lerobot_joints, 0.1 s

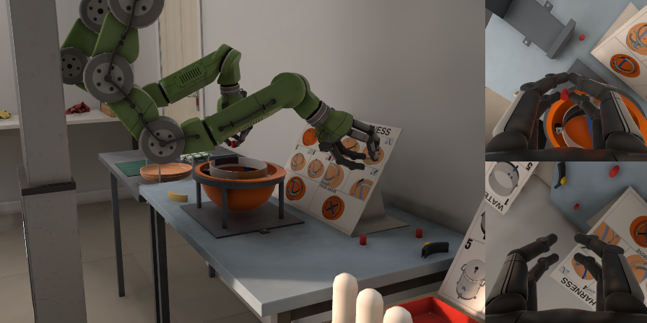R joints 14 -22 46 91 158 77 18, 587 -327 1033, 74 -19 -64, -32 75 -59, 25, tips 18 -20 147, 18 20 147, -18 20 147, -18 -20 146. L joints -14 -33 77 72 117 138 -96, 456 146 1010, 17 12 -98, 59 -81 0, 0, tips 18 10 145, 18 -3 145, -18 -15 146, -18 12 146. Torso joints 806. Base. Camera -187 -1293 1293, 41 89 -22, 91 -42 -2
{"right_j1.pos": 14.2, "right_j2.pos": -22.3, "right_j3.pos": 46.4, "right_j4.pos": 91.3, "right_j5.pos": 158.0, "right_j6.pos": 77.3, "right_j7.pos": 18.4, "right_grip.pos": 20, "right_thumb_x.pos": 18.5, "right_thumb_y.pos": -20.4, "right_thumb_z.pos": 146.7, "right_index_x.pos": 18.4, "right_index_y.pos": 20.5, "right_index_z.pos": 146.9, "right_middle_x.pos": -18.4, "right_middle_y.pos": 20.4, "right_middle_z.pos": 146.5, "right_ring_x.pos": -18.4, "right_ring_y.pos": -20.5, "right_ring_z.pos": 146.5, "left_j1.pos": -13.9, "left_j2.pos": -32.5, "left_j3.pos": 76.9, "left_j4.pos": 71.7, "left_j5.pos": 117.4, "left_j6.pos": 138.5, "left_j7.pos": -96.4, "left_grip.pos": 0, "left_thumb_x.pos": 18.2, "left_thumb_y.pos": 9.9, "left_thumb_z.pos": 145.3, "left_index_x.pos": 18.4, "left_index_y.pos": -3.0, "left_index_z.pos": 144.5, "left_middle_x.pos": -18.4, "left_middle_y.pos": -14.9, "left_middle_z.pos": 146.4, "left_ring_x.pos": -18.4, "left_ring_y.pos": 12.3, "left_ring_z.pos": 146.1, "t1.pos": 805.7, "forward.pos": 0.0, "left.pos": 0.0, "turn_left.pos": 0.0}

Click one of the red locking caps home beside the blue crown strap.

{"right_j1.pos": 14.3, "right_j2.pos": -22.2, "right_j3.pos": 46.4, "right_j4.pos": 91.2, "right_j5.pos": 158.0, "right_j6.pos": 77.3, "right_j7.pos": 18.4, "right_grip.pos": 20, "right_thumb_x.pos": 18.5, "right_thumb_y.pos": -20.5, "right_thumb_z.pos": 146.3, "right_index_x.pos": 18.4, "right_index_y.pos": 20.9, "right_index_z.pos": 146.8, "right_middle_x.pos": -18.4, "right_middle_y.pos": 20.9, "right_middle_z.pos": 146.8, "right_ring_x.pos": -18.4, "right_ring_y.pos": -21.4, "right_ring_z.pos": 146.1, "left_j1.pos": -19.8, "left_j2.pos": -27.5, "left_j3.pos": 76.8, "left_j4.pos": 67.0, "left_j5.pos": 113.6, "left_j6.pos": 141.9, "left_j7.pos": -90.7, "left_grip.pos": 0, "left_thumb_x.pos": 18.2, "left_thumb_y.pos": 10.9, "left_thumb_z.pos": 145.3, "left_index_x.pos": 18.4, "left_index_y.pos": -4.0, "left_index_z.pos": 144.5, "left_middle_x.pos": -18.4, "left_middle_y.pos": -10.9, "left_middle_z.pos": 144.4, "left_ring_x.pos": -18.4, "left_ring_y.pos": 8.3, "left_ring_z.pos": 144.1, "t1.pos": 805.7, "forward.pos": 0.1, "left.pos": -0.1, "turn_left.pos": 0.0}
